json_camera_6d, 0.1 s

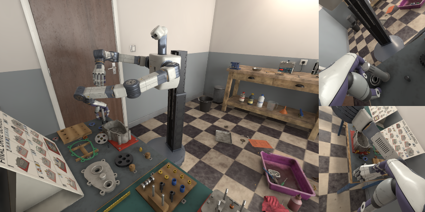R -409 -162 1093, -1 91 41, 16 41 -90, 96, tips 15 -12 123, 21 106 124, 4 106 125, -13 107 122, -28 104 102. L -402 74 1070, -1 91 42, -71 29 -65, 27, tips 15 -18 125, 15 -76 125, 6 -44 74, -10 -40 66, -22 -39 60. Base. Camera 1379, 1 -91 -41
{"right": {"position": [-0.409, -0.162, 1.093], "rotation": [0.987, -0.060, 0.151, 0.162, 0.407, -0.899], "gripper": 0.096, "thumb": [0.015, -0.012, 0.123], "index": [0.021, 0.106, 0.124], "middle": [0.004, 0.106, 0.125], "ring": [-0.013, 0.107, 0.122], "little": [-0.028, 0.104, 0.102]}, "left": {"position": [-0.402, 0.074, 1.070], "rotation": [0.707, 0.299, -0.641, -0.707, 0.289, -0.645], "gripper": 0.027, "thumb": [0.015, -0.018, 0.125], "index": [0.015, -0.076, 0.125], "middle": [0.006, -0.044, 0.074], "ring": [-0.010, -0.040, 0.066], "little": [-0.022, -0.039, 0.060]}, "base": [0.000, 0.000, 0.000]}

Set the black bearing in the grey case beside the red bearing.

{"right": {"position": [-0.409, -0.162, 1.093], "rotation": [0.987, -0.060, 0.151, 0.163, 0.407, -0.899], "gripper": 0.096, "thumb": [0.015, -0.012, 0.123], "index": [0.021, 0.106, 0.124], "middle": [0.004, 0.106, 0.125], "ring": [-0.013, 0.107, 0.122], "little": [-0.028, 0.104, 0.102]}, "left": {"position": [-0.402, 0.077, 1.071], "rotation": [0.707, 0.299, -0.641, -0.707, 0.288, -0.646], "gripper": 0.027, "thumb": [0.015, -0.017, 0.125], "index": [0.015, -0.076, 0.125], "middle": [0.006, -0.043, 0.074], "ring": [-0.010, -0.040, 0.066], "little": [-0.022, -0.039, 0.060]}, "base": [0.000, 0.000, 0.000]}
